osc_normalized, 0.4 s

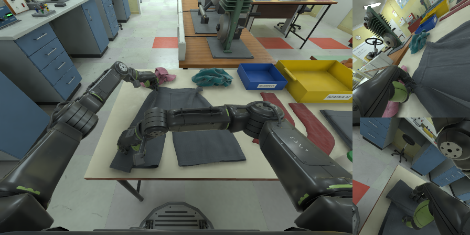R 337 163 26, 0 1 -100, 19 98 1, 50, tips 15 14 125, 21 79 125, 4 79 125, -12 79 122, -28 81 110. L 714 123 29, 16 -19 -97, -62 74 -25, 0, tips 10 -50 119, 22 -57 125, 4 -62 127, -12 -51 122, -27 -53 109. Base. Head 0 50. Camera 101 1 518, 64 0 -77, 0 -100 0

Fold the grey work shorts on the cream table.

[0.003, 0.005, -0.013, -0.003, 0.003, 0.009, 0.09, 0.000, 0.047, -0.002, 0.000, -0.015, 0.000, 0.000, -0.010, 0.000, 0.000, -0.039, 0.000, 0.006, -0.039, 0.000, 0.000, 0.000, 0.000, 0.000, 0.000, 0.000, 1.00, 0.000, 0.000, 0.000, 0.000, 0.000, 0.000, 0.000, 0.000, 0.000, 0.000, 0.000, 0.000, 0.000, 0.000, 0.000, 0.000, 0.000, 0.000, 0.000, 0.000]
